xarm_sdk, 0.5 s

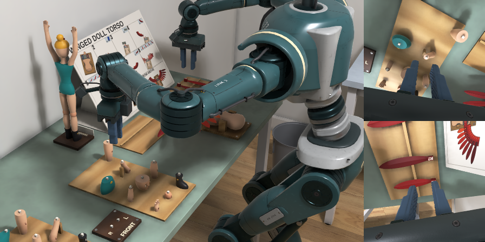R 503 -213 84, -1 0 -100, 100 8 -1, 26. L 396 399 139, 0 0 -100, 21 -98 0, 22. Base. Camera -351 1396 909, 41 -76 -50, -88 -48 1
right.set_servo_cartesian([503.3, -212.7, 83.7, -179.6, 0.0, 94.5])
right.set_gripper_position(199)
left.set_servo_cartesian([395.8, 399.1, 139.2, 179.8, -0.1, 12.2])
left.set_gripper_position(168)
base.move(0.0, 0.0, 0.0)

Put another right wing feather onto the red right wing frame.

right.set_servo_cartesian([523.4, -222.7, 38.7, -180.1, 0.1, 90.4])
left.set_servo_cartesian([395.8, 399.1, 139.0, 179.7, -0.2, 12.3])
